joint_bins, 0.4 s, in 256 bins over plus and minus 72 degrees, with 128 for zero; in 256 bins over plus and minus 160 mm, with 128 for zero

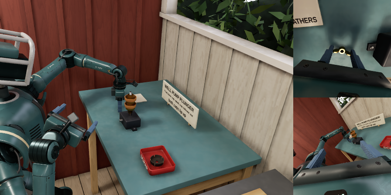R joints 32 46 27 142 -68 73 27, 297 -172 273, 41 91 -7, 83 -40 -38, 110. L joints 116 53 -118 91 -75 84 27, 495 321 17, 0 0 -100, -10 -99 0, 52. Torso joints 249. Base. Camera 338 -958 748, 21 86 -46, 98 -21 5

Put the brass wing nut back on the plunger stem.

128 128 128 128 128 128 128 255 133 127 131 125 132 136 128 98 128 128 128 128
